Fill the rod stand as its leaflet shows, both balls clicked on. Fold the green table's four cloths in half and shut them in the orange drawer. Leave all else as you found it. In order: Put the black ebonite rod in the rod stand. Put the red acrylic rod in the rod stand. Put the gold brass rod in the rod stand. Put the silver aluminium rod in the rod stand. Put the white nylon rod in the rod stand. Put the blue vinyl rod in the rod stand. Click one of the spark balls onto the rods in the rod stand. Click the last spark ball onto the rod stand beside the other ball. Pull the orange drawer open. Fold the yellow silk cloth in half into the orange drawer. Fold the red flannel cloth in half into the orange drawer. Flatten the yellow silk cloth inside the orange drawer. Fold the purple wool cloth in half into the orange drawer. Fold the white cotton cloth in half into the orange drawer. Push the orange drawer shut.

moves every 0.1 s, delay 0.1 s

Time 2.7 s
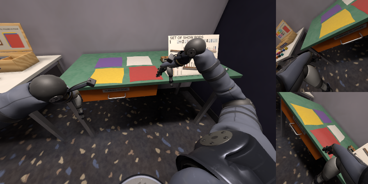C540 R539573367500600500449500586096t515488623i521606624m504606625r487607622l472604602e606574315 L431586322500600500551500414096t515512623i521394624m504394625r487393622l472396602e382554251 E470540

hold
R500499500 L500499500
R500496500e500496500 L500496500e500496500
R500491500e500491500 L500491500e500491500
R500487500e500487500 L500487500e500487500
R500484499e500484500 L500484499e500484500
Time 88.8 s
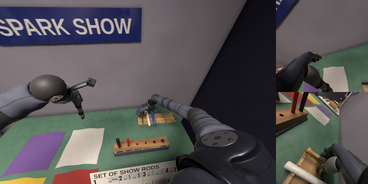C540 R510675375500600500401500489007t515537625i521559623m504558621r488569622l472571610e578601321 L431586322500600500551500414096t515512623i521394624m504394625r487393622l472396602e382554251 E470540

hold
hold
R500488500
R500476499
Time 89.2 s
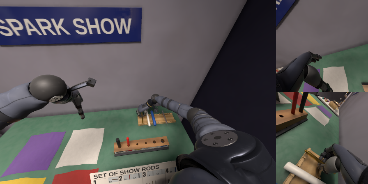C540 R510675374500600499401500489007t515537625i521559623m504558621r488569622l472571610e578601321 L431586322500600500551500414096t515512623i521394624m504394625r487393622l472396602e382554251 E470540

R501465496500501500500
R501462491498501501500
R501467488493503503500
R500477487488505504500
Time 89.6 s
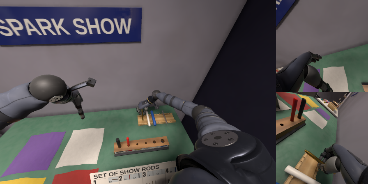C540 R510662373500600499401499490007t515537625i521559623m504558621r488569622l472571610e584596321 L431586322500600500551500414096t515512623i521394624m504394625r487393622l472396602e382554251 E470540

R500487488485506505500
R500493490485506505500
R500495491485506505500
R499495490485506505500
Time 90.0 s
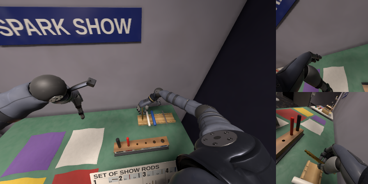C540 R510655367492598480400492499007t515537625i521559623m504558621r488569622l472571610e587595321 L431586322500600500551500414096t515512623i521394624m504394625r487393622l472396602e382554251 E470540

R500495490485506505500
R500495490485506505500
R500496490485507505500
R500496490485507505500
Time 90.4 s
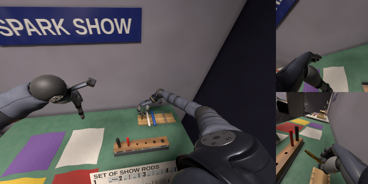C540 R509653362482590460402486511007t515537625i521559623m504558621r488569622l472571610e586597320 L431586322500600500551500414096t515512623i521394624m504394625r487393622l472396602e382554251 E470540

R500496490485506505500
R500496490486506505500
R500496490486506505500e503502496
R500496489485506505500
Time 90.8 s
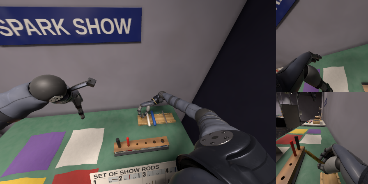C540 R509651357472578444404482524007t515537625i521559623m504558621r488569622l472571610e587599317 L431586322500600500551500414096t515512623i521394624m504394625r487393622l472396602e382554251 E470540

R500496489485506505500
R499496489485506505500
R500496489485506505500
R500496489486506505500
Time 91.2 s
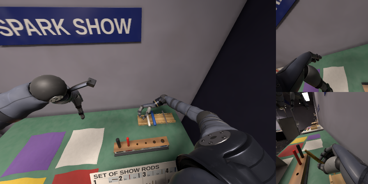C540 R508649352461561431409482536007t515537625i521559623m504558621r488569622l472571610e588601315 L431586322500600500551500414096t515512623i521394624m504394625r487393622l472396602e382554251 E470540

R500496489486506505500
R500497488485506505500
R500497489485506505500
R500497489485506505500
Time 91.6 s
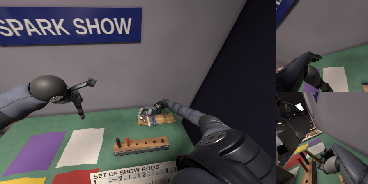C540 R508646347450542424414484548007t515537625i521559623m504558621r488569622l472571610e590604311 L431586322500600500551500414096t515512623i521394624m504394625r487393622l472396602e382554251 E470540

R500496488485506505500
R499496488485506505500e506510483
R499497487486506505500e504514479
R499497486486506505500e503515476
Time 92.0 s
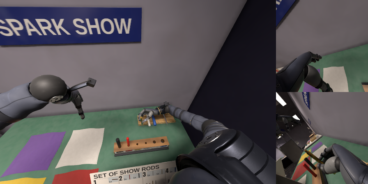C540 R507644342441521422419490558007t515537625i521559623m504558621r488569622l472571610e593607305 L431586322500600500551500414096t515512623i521394624m504394625r487393622l472396602e382554251 E470540

R498498481486506505500e504514472
R496501473487505504500e505515468
R493505465492503503500e504516463
R491509461497502501500e503513466
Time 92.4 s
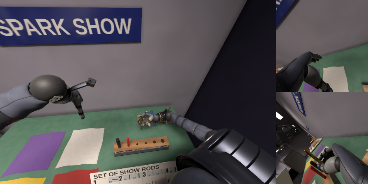C540 R506643334434502425425498566007t515537625i521559623m504558621r488569622l472571610e595613293 L431586322500600500551500414096t515512623i521394624m504394625r487393622l472396602e382554251 E470540

R489513463
R489516468500500500500
R491518479
R493517489
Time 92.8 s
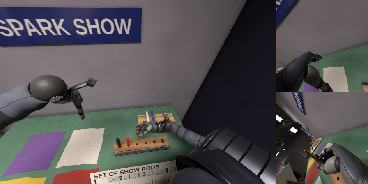C540 R502648319432499426426499568007t515537625i521559623m504558621r488569622l472571610e595618281 L431586323500600500551500414096t515512623i521394624m504394625r487393622l472396602e382554251 E470540

R496510496
hold
hold
hold
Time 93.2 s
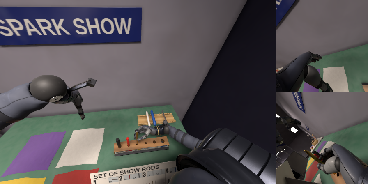C540 R500653316432499426426499568007t515537625i521559623m504558621r488569622l472571610e593620279 L431586322500600500551500414096t515512623i521394624m504394625r487393622l472396602e382554251 E470540

R500505498503500501500
R500509498505500501500
R500508498
R500504499
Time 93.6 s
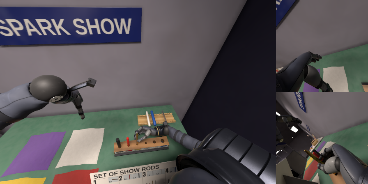C540 R500655316432501426426495567007t515537625i521559623m504558621r488569622l472571610e592621279 L431586322500600500551500414096t515512623i521394624m504394625r487393622l472396602e382554251 E470540

R500504500
R500504500
R500505500
R500506500
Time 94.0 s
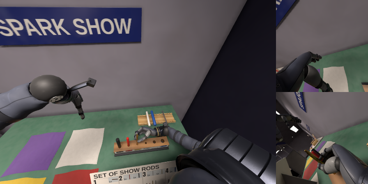C540 R500657316432501426426495567007t515537625i521559623m504558621r488569622l472571610e590622279 L431586322500600500551500414096t515512623i521394624m504394625r487393622l472396602e382554251 E470540

R500507500
R500508500
hold
R500502499
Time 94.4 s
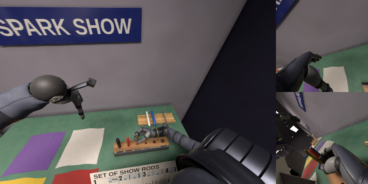C540 R500660316432501426426495567007t515537625i521559623m504558621r488569622l472571610e589623279 L431586322500600500551500414096t515512623i521394624m504394625r487393622l472396602e382554251 E470540

hold
hold
R500503500
R500506500
hold
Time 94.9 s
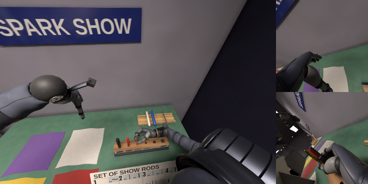C540 R500662316432501426426495567007t515537625i521559623m504558621r488569622l472571610e588623279 L431586322500600500551500414096t515512623i521394624m504394625r487393622l472396602e382554251 E470540

R500501500
hold
hold
Rt500508498i500497499m500497499
R500500500t501500500i500499500m500499500
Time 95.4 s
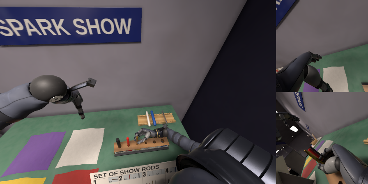C540 R500662316432501426426495567007t515537625i521559623m504558621r488569622l472571610e587624279 L431586322500600500551500414096t515512623i521394624m504394625r487393622l472396602e382554251 E470540

Rt500499500i500502500m500501500r500502500l500502500
Rt500498500i500503500m500503500r500503500l500503500
Rt500497499i500504500m500504500r500505500l500505500
Rt500490499i500507501m500508501r500505500l500505500
